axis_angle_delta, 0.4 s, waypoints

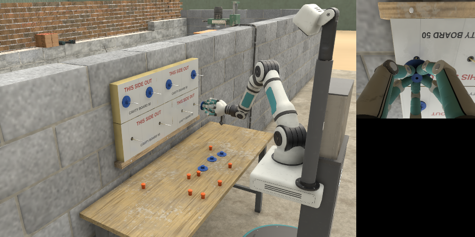R 679 -374 241, 100 0 0, 0 58 81, 15, tips 0 -15 144, 16 -5 144, 10 13 144, -8 12 144, -12 -4 144. Base. Camera -205 1345 882, 50 -79 -35, -85 -53 -2

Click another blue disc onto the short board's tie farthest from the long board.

position: 5.1 0.3 0.0; rotation: 0.70 -0.37 -0.61 0.2; gripper: 0.0; thumb: 0.0 1.6 -1.0; index: -2.5 0.9 -1.8; middle: -1.5 -2.1 -1.7; ring: 1.5 -1.9 -1.7; little: 2.3 0.8 -1.8
base: 0.1 0.0 0.0
